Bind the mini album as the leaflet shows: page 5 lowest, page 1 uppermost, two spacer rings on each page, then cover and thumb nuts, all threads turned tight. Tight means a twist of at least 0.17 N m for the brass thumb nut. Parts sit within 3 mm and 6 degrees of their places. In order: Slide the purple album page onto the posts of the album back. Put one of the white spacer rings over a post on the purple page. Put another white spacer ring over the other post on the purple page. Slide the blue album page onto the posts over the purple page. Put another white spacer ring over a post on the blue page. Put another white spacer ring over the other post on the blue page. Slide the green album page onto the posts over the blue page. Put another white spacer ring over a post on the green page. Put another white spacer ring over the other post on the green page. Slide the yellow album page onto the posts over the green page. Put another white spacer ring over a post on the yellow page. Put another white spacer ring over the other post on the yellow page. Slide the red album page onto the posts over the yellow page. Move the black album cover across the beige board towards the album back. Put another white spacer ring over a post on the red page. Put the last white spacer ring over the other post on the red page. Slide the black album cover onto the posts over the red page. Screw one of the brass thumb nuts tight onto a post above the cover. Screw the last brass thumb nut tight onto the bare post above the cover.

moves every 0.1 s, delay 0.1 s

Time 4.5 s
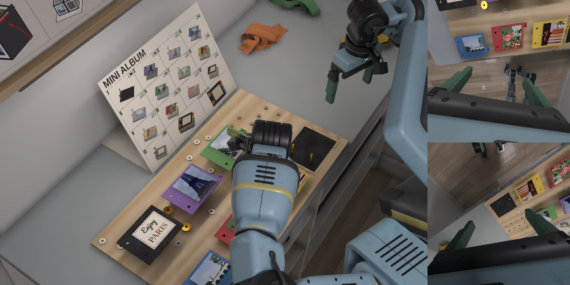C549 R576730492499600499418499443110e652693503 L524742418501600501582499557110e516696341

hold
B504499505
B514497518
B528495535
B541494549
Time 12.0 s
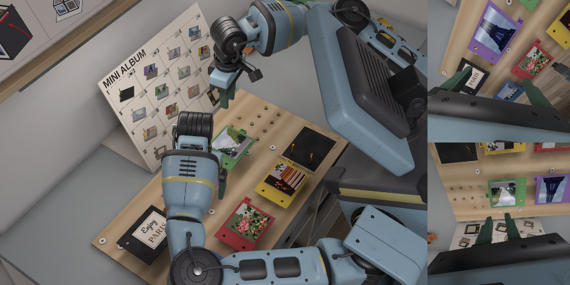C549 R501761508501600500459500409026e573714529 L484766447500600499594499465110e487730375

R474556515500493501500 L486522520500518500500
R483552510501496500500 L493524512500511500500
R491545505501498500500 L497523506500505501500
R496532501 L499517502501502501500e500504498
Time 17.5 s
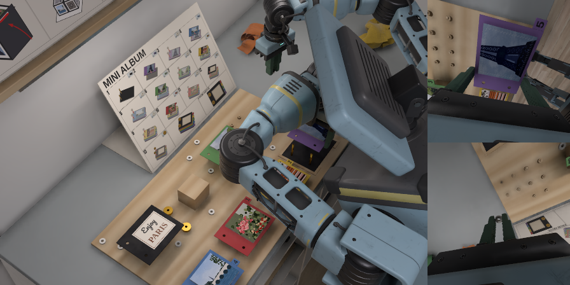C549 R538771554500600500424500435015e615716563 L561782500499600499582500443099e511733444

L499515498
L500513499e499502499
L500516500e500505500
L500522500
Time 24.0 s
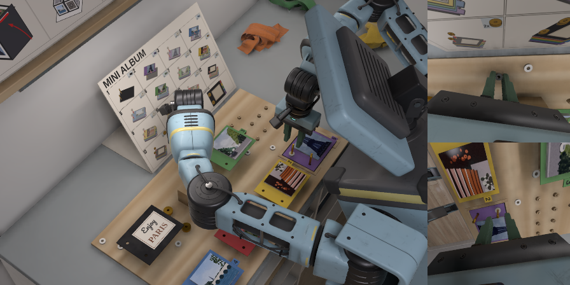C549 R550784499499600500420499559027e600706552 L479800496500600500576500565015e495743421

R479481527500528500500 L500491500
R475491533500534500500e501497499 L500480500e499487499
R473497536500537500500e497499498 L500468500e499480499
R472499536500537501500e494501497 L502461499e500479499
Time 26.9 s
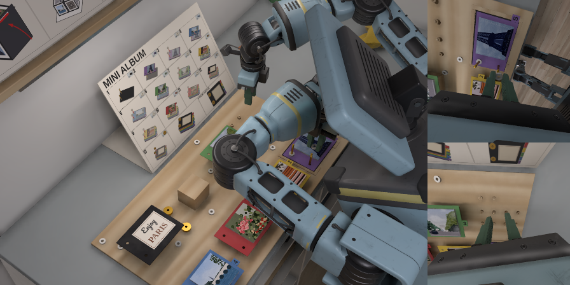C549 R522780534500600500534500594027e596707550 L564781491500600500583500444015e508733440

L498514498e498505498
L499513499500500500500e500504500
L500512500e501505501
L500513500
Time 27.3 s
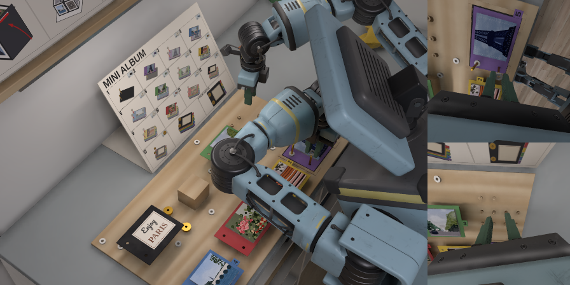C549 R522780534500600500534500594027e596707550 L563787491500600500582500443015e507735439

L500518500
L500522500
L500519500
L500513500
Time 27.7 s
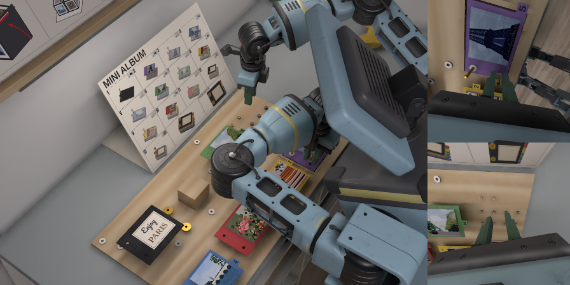C549 R522780534500600500534500594027e596707550 L563795491500600500582500443015e507740439

L500508500
L500504500500500500512
L500502500
hold
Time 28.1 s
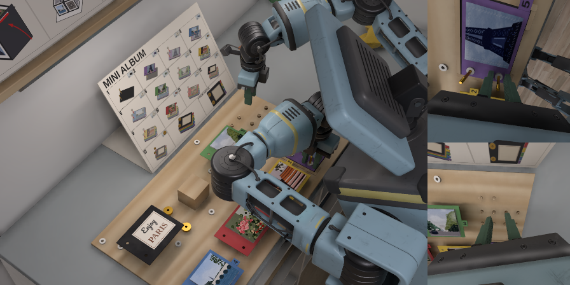C549 R522780534500600500534500594027e596707550 L563798491500600500583500444027e507742439

hold
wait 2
R501500498 L500491500
R503501495 L499481499
R505502490 L495474494
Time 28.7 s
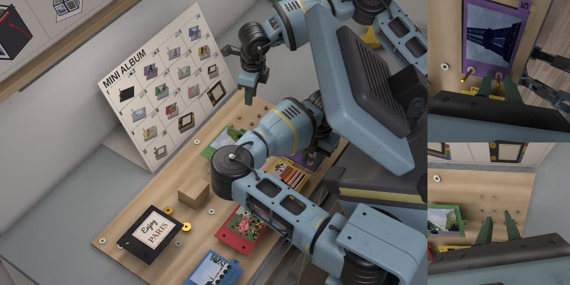C549 R522780533500600500534500594027e596707550 L563796491500600500582500443027e507741439

R507504486 L489473486
R509505481 L477479471e477486471
R512506477 L466487457500500500540
R514508472e501501501 L460493450500500499540
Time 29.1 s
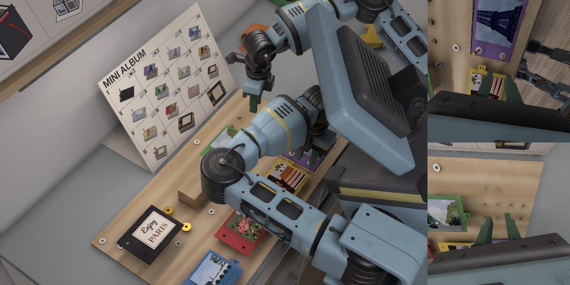C549 R526782526500600500534500594027e597705550 L556786481500600500582500443027e501735432

R515509470e501503502 L459498447499500499540
R515509470e499502500 L459500446499500500540
R515510472500500500500 L459501447499500500540
R513512475 L458501446499500500533
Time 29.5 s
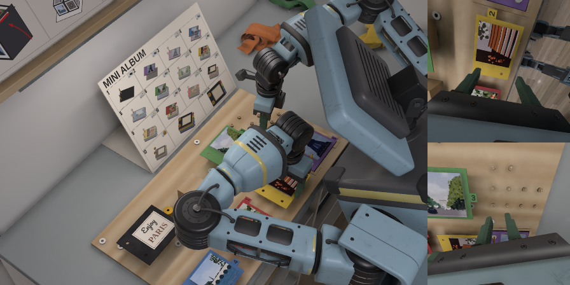C549 R534786512500600500534500594027e597705550 L537785455501600501582500443091e487736396

R510512480 L458500446
R507512486 L458500447e505500417
R505511491 L459501447e514500417
R503509495 L459501447e523502421
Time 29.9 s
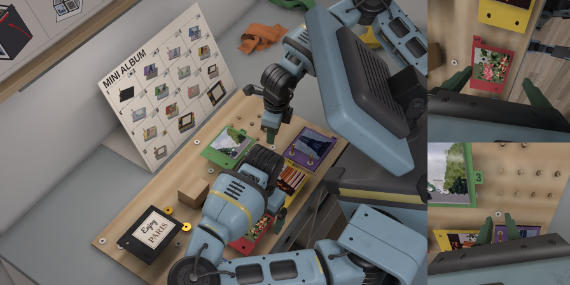C549 R537791505500600500534500594027e595706549 L521785434500600501582500443109e488737369

R501507497 L459500447e530502428
R500504499 L458500447499499500500e536499434
R501503500 L459501448
R500502500 L464504453
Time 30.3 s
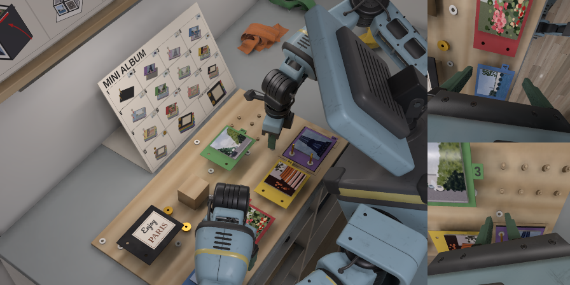C549 R538793504500600500534500594027e594707548 L503785410501600501583500444109e501738336

L470508461
L479509474
L488509486499500500500
L495507494
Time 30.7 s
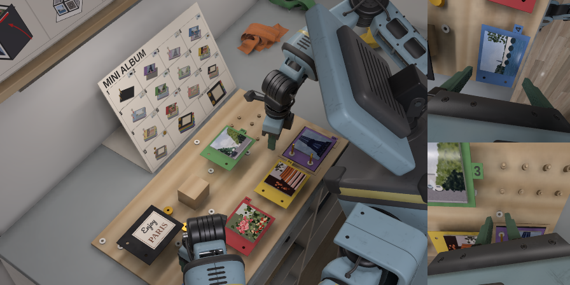C549 R538794504500600500534500594027e593707548 L492788394501600501583500444109e515737321

L499505499
hold
hold
L500500500
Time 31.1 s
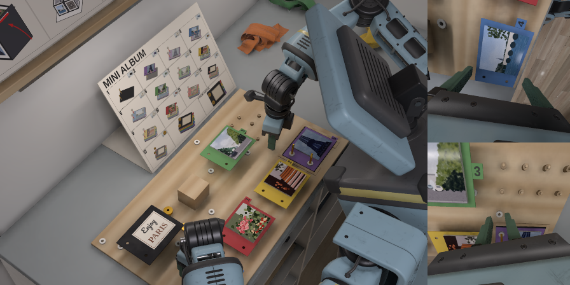C549 R538794504500600500534500594027e593707548 L492790394501600500583500444109e515738321

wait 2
R500507501 L499506501
R500513501 L497511502
R500513501 L498512501
R500510501 L499510500
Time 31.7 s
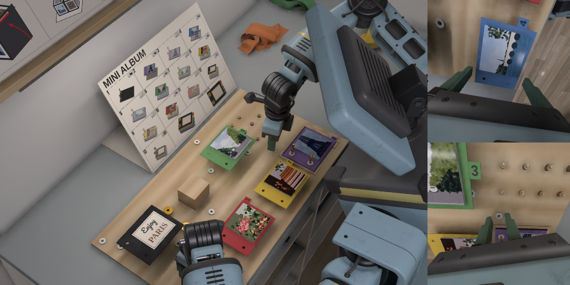C549 R538798505500600500533500594027e592709548 L491793394501600500583499444109e515738321

R500507500 L500507500
R500504500 L501504500
hold
L500500500
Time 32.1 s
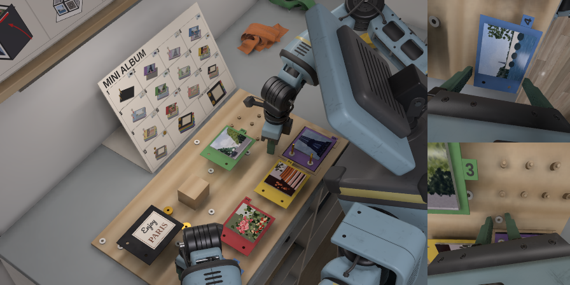C549 R538800505500600500533500594027e592710548 L491796394501600500583500444109e515738321

R500500500500499500483 L500500500500500501486
hold
hold
hold
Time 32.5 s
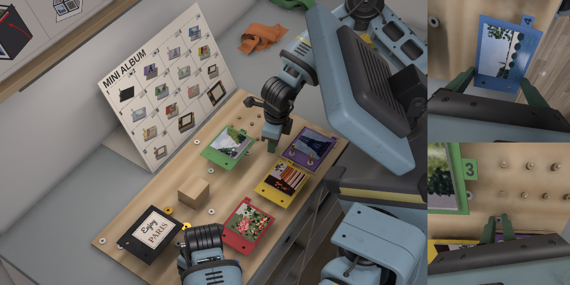C549 R538800505500600500533500595015e592710548 L491796394500600500583500444099e515738321

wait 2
R500496500 L499490500
R500492500 L501479502
R500485500 L507468510
R500479500 L514463521
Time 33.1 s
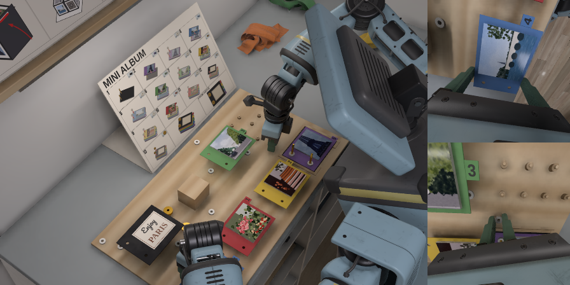C549 R538799505500600500533500594015e592710549 L491791395500600500583500444099e515738321

R500473502 L525470537
R499467506e506493500 L534482550e463495546
R496466512e513485500 L539492555e462493557
R495468518 L540498557e464495565
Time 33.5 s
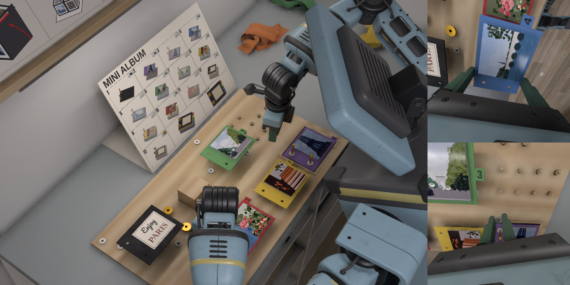C549 R537787506500600500533500595015e596705549 L501779410500600500583500444099e502736335

R493473524 L540500557501500500500e470494572
R491481530 L540500557e477494575
R489490535 L539501557e485496578
R489496538 L540501557e494494580
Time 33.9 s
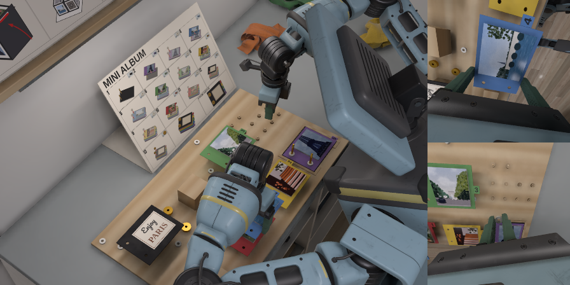C549 R534775516500600500533500595015e601701550 L518778435499600499583500444099e488733366

R489499537 L540500557
R490502534 L540500557
R492503528 L540500557
R493503522 L539500557e524495567
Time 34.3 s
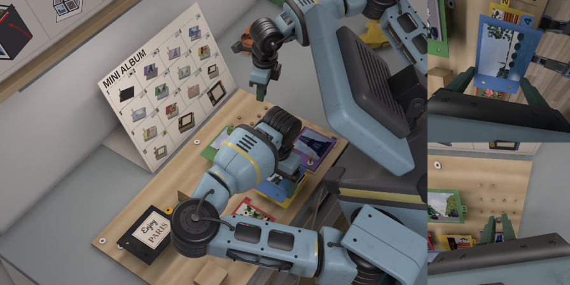C549 R528775534500600500533500595015e602706553 L537778464500600499583499444099e490731409

R495503515 L539500557502500500500e529494561
R497503509 L539500556e534496557
R498503506 L535502551
R499504504 L529504544
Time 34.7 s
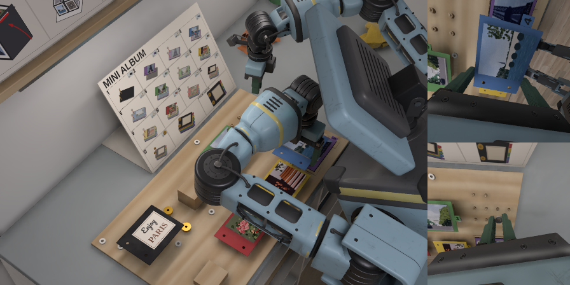C549 R526776540500600500533500595015e601707554 L554778489500600499583500444099e504729435

R499502501 L520505532
R499501500 L512505519
L505504509
L501503504
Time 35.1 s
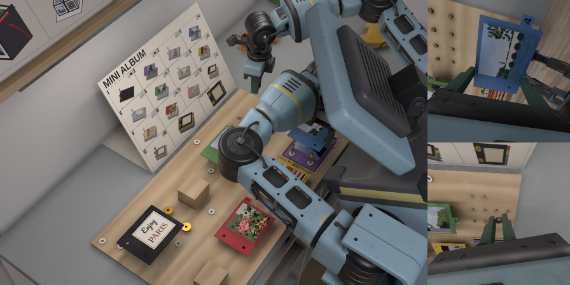C549 R526777540500600500533500595015e601708554 L562780500500600500583500444099e511730443

hold
hold
hold
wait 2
L497506496499500501500
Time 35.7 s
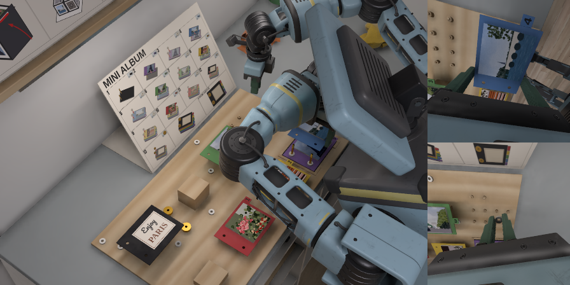C549 R526777540500600500533500595015e601708554 L562781501500600500583500444099e512731444

L495511493
L496514494499500501500
L498515497
L500513499
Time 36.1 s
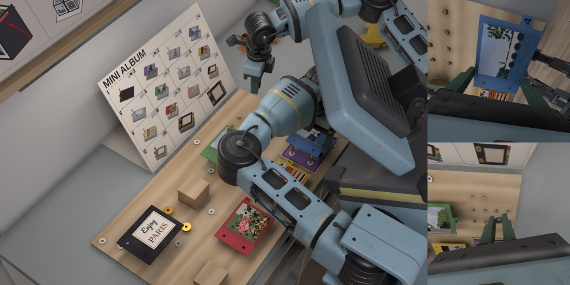C549 R526777540500600500533500595015e601708554 L561786499499600499583500444099e510733443

L500512500
L500516500e500506501
L500520500e500507501
L500518500
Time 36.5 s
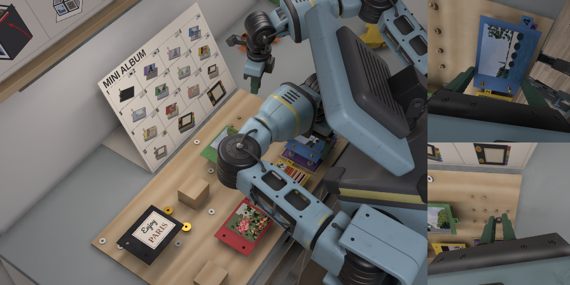C549 R526777540500600500533500595015e601708554 L561792499499600498583500444100e510736443

L500513500
L500509500
L500505500500500500510
hold
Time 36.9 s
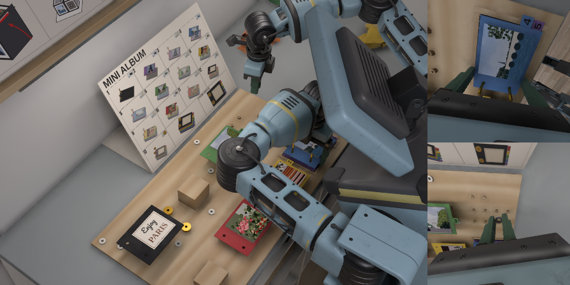C549 R526777540500600500533500595015e601708554 L561797499499600499583500444100e510739443

L500501500
hold
L500500500
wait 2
L500490500
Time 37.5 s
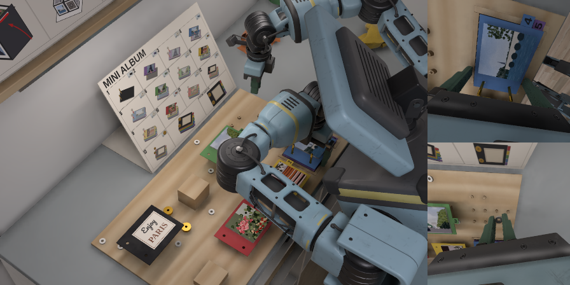C549 R526777540500600500533500595015e601708554 L561798499499600499583500444110e510739443

L500479500500499500460
L499468500500499500460
L495462500500498500460
L481465498500491500460e492480490
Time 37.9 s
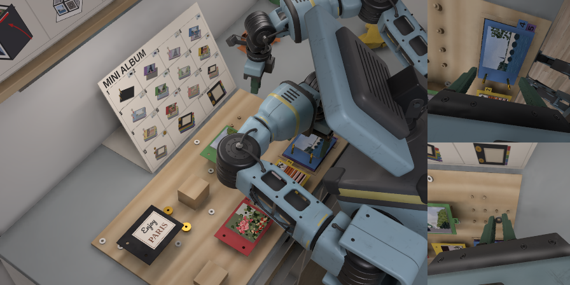C549 R526777540500600500533500595015e601708554 L560787499499600499583500445085e510735443

L466473496500482500460e486482483
L454483495500476500464
R500500499 L446492495500473500500
R502501496500497500500 L443498494501471500500
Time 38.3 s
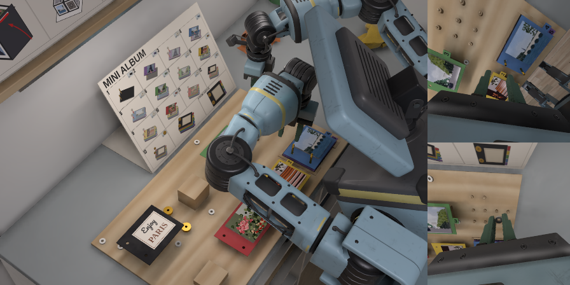C549 R526777540500600500533500595015e601708554 L544777497499600499596500471028e504728435

R505501491500492500500 L443501494501470500500
R509500484500486500500 L443501494500471500500e485500475
R513501477499480500500 L443500495500471500500e488499478
R517501471499475499500 L444500495501471501500e490498480
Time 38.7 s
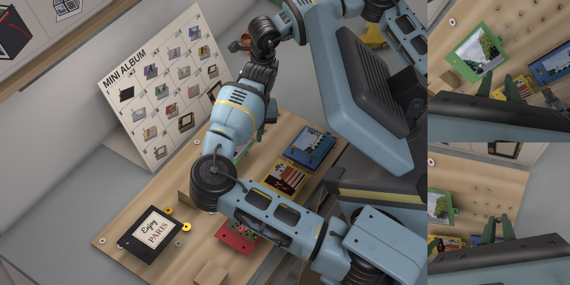C549 R529777535499600501517500599015e602708554 L519777494500600499599500516027e496729423

R519502468500471499500 L444501494501472501500
R519501466500470500500 L449501494501474501500
R520503466499470500500 L456504495500477500500
R520502466500469500500e501497499 L469504497500484500500
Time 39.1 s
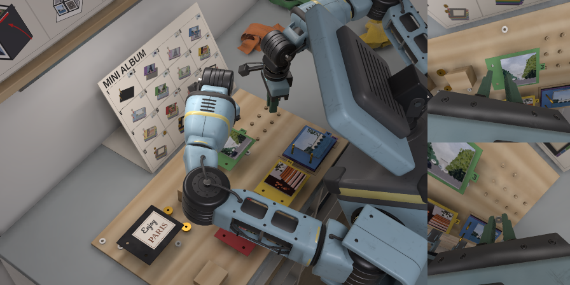C549 R537778521500600500473499596015e605707556 L495777491500600500584500555027e493729415

R520502466500470499500e499495497 L482505499500491501500
R519502467500471499500 L492504499501496501500
R518503469499472499500 L498503500
R514504475499478500500 L499501500500500500500
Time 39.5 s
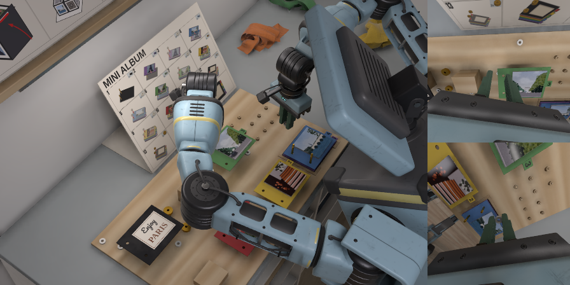C549 R547779506500600501433499575015e605705555 L488779490500600500576500565027e492731414

R510506482500484500500 L500501500
R507505488500489499500
R504504493500494499500
R501503497
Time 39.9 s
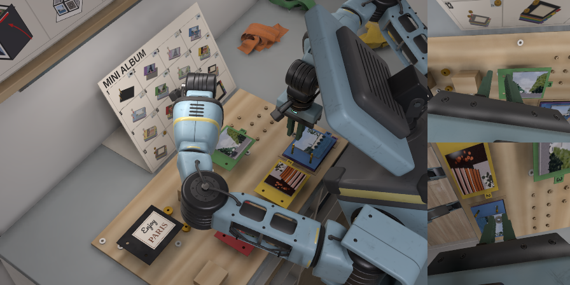C549 R551781499500600500418500557015e602706554 L488780490500600500576500565027e492731413

R500503499
hold
hold
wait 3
R499507499500499500500
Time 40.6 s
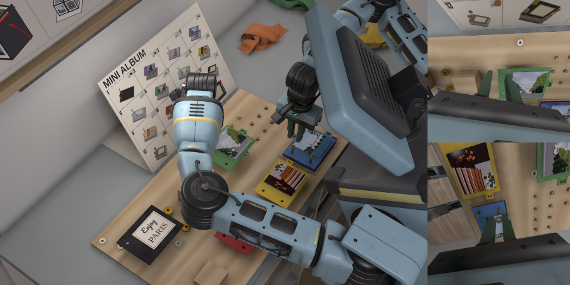C549 R551782499500600500418500557015e602707554 L488780490500600500576500565027e492731413

R499514498e495504499
R499516498e495503499
R500513499e497505501
R500515500e497507502
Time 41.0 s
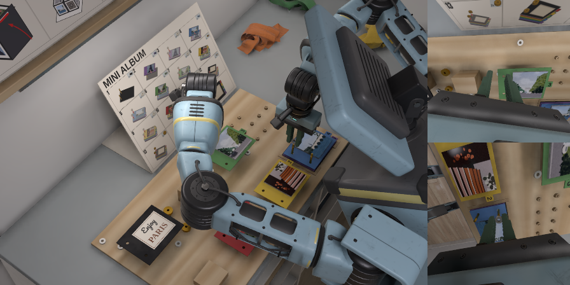C549 R551786498500600500417500556015e600708553 L488780490500600500576500565027e492731413

R500518501
R500519500
R500517500
R500511500
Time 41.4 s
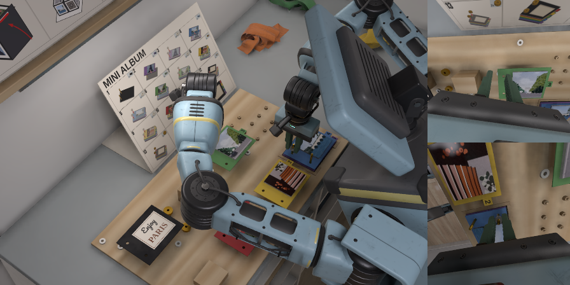C549 R551794498500600500417500556015e598712554 L488780490500600500576500565027e492731413

R500506500500500501512
hold
hold
hold
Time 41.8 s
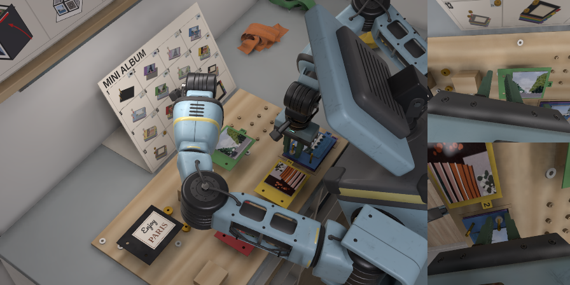C549 R551797498500600500417500556027e597714554 L488780490500600500576500565027e492731413

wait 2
R499493500 L494500494500499500500
R499485500 L485501486500498500500
R500476500 L473502474500497500500e492498476
R499470499 L463502464500495500500
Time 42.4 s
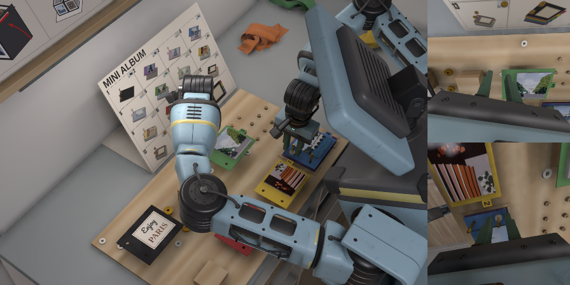C549 R551794498500600500417499556027e598713554 L485780487500600500575500566027e491731411

R490473498 L456502458500494500500
R478479496499500499540 L453504455500495500500
R463485494500500499540 L451502454500495500500
R452491492500500500540 L451502454499494500500e497500468
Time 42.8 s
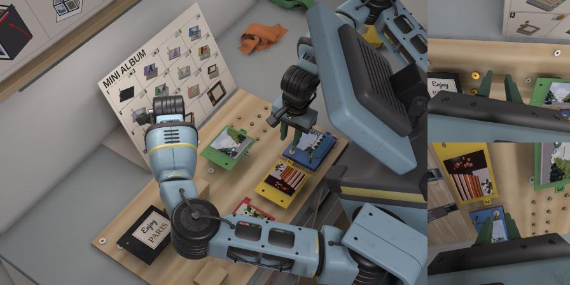C549 R546782497500600500417500556029e598707552 L467781469500600500570500571027e487732395

R446495491500500500540e466506473 L452503454499494500500e498499473
R444498491500500500540e465507469 L452502454500494500500e499501477
R445500491500501501537 L452503455500494500500e500503482
R448502491 L454507456500494500500e500504488
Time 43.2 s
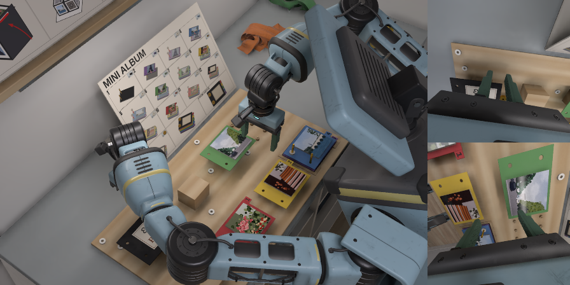C549 R523780493501600500417501556087e583710540 L446782448500600500563500577027e486733383

R457503493 L461516463499495500500e501506494
R468504495 L469522471499496501500
R480505498 L483522483
R489505499 L493517494
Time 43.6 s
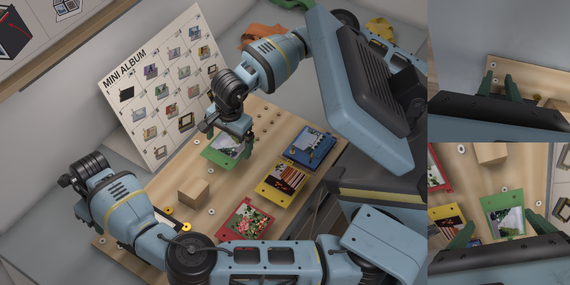C549 R504781489500600499418501557109e572715527 L429788431500600500557500582027e486735380

R495503500 L498510499
R498503500 L500505500
hold
L500501501
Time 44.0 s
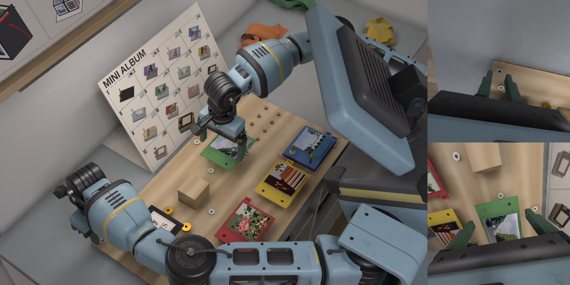C549 R501782488500600500418500557109e570717524 L427793429500600500557500582027e486738380

hold
hold
hold
R500506501 L500506501
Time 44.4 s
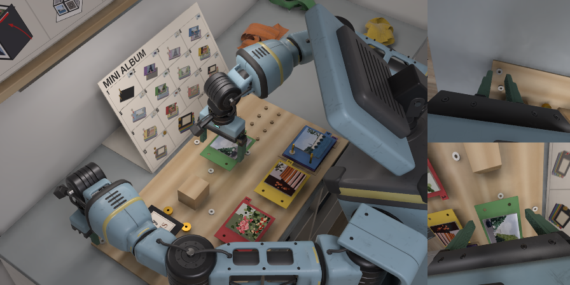C549 R501783488500600500418500557109e570717524 L427794429500600500557500582027e486738380

R501512501 L500512502
R501514501 L500513501
R500510500 L500510500501500500500
R500507500 L500507500
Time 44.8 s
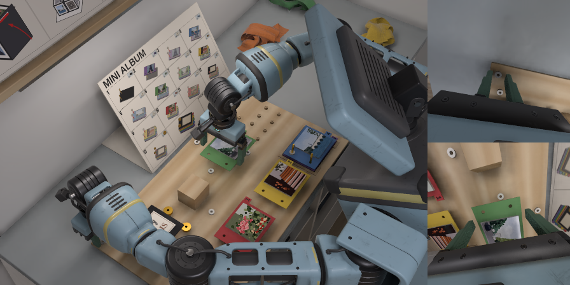C549 R502787489500600500418500557109e569719525 L427798429500600500557500582027e486740380

R500504499 L500504500
hold
hold
R500500500500500500486 L500500500500500500483
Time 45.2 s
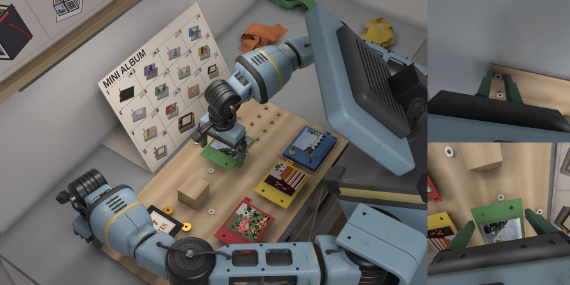C549 R502789488500600500418500557109e569720525 L427800429500600500557500582027e486741380

hold
hold
hold
hold
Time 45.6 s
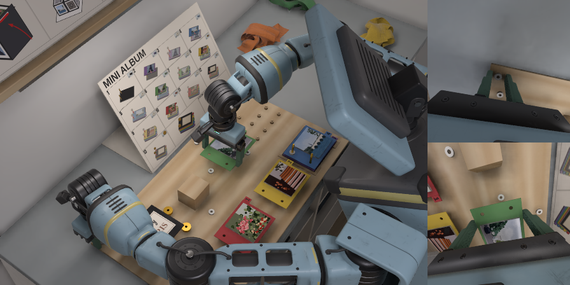C549 R502789488500600500418500557099e569720525 L427800429500600500557500582026e486741380

hold
hold
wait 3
R500497500 L500491500
R500493500 L500481500
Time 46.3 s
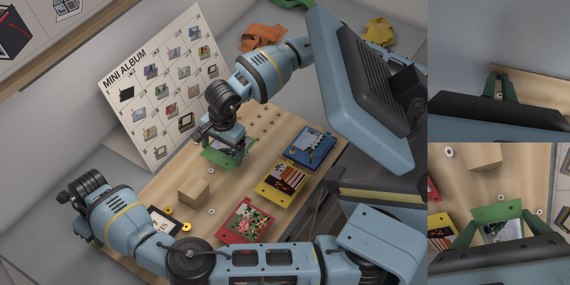C549 R502789488500600500418500557099e569720525 L427799429500600500557500582014e486741380

R500487501 L500470500
R500483502 L502464500
R500479506 L508465503500502500500e500482497
R501478510 L517472507499506500500
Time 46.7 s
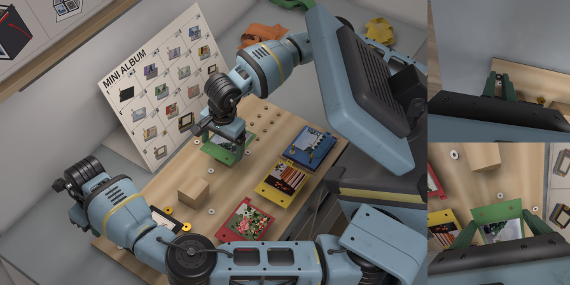C549 R501782489500600500418500557099e570718525 L428786430500600501557500582014e486736380

R501480517 L532482514499511499500
R501485523 L546490520500515499500
R501490529 L553495523501517500500e501497486
R502496532 L556499524500518499500e501496493
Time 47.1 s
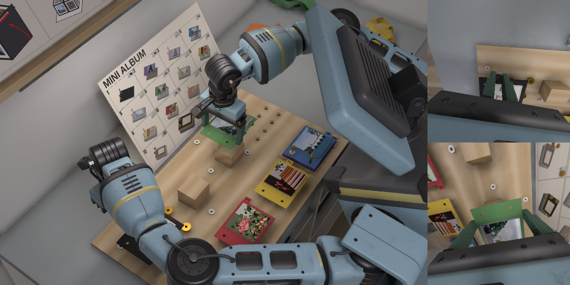C549 R502775498500600500418500557099e573714528 L444778437499600500571500570014e487732375

R502500532 L557501524500518499500
R501501528 L557500524500518499500
R501503521 L556501524500518499500
R500503516 L556501525500519499500
